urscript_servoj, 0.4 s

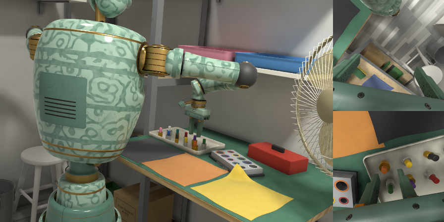R joints 90 73 -103 123 -130 86 -122, 384 -330 84, 0 1 -100, 50 86 1, 36. L joints 108 49 -91 138 132 -108 124, 341 169 233, 0 0 -100, 0 100 0, 110. Torso joints 282. Base. Camera -1096 -669 519, 93 30 -22, 33 -94 8
servoj([1.5658, 1.2783, -1.7960, 2.1508, -2.2661, 1.4980, -2.1350]) # right
rq_move(172) # right
servoj([1.8799, 0.8491, -1.5956, 2.4037, 2.2982, -1.8910, 2.1596]) # left
rq_move(0) # left
set_torso([0.282])
set_base([0.000, 0.000, 0.0000])

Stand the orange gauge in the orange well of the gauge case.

servoj([1.5216, 1.2749, -1.8084, 2.1253, -2.2820, 1.4425, -2.1225]) # right
set_base([0.000, 0.000, 0.0003])
